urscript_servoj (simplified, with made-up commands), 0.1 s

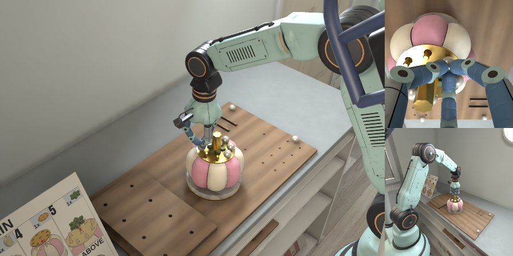R joints -6 17 98 -1 57 37, 473 53 167, 0 1 -100, 86 -51 0, 4, tips 0 -10 146, 9 5 146, -9 5 146. Torso joints 269. Base. Camera -87 742 970, 50 -58 -65, -75 -67 2
servoj([-0.1082, 0.2962, 1.7140, -0.0093, 0.9885, 0.6450])
rq_move(247)
set_thumb([0.000, -0.010, 0.146])
set_index([0.009, 0.005, 0.146])
set_middle([-0.009, 0.005, 0.146])
set_torso([0.269])
set_base([0.000, 0.000, 0.0000])

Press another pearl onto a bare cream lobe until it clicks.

servoj([-0.1072, 0.3098, 1.7193, -0.0082, 0.9715, 0.6436])
rq_move(243)
set_thumb([0.000, -0.011, 0.146])
set_index([0.010, 0.006, 0.147])
set_middle([-0.010, 0.006, 0.147])
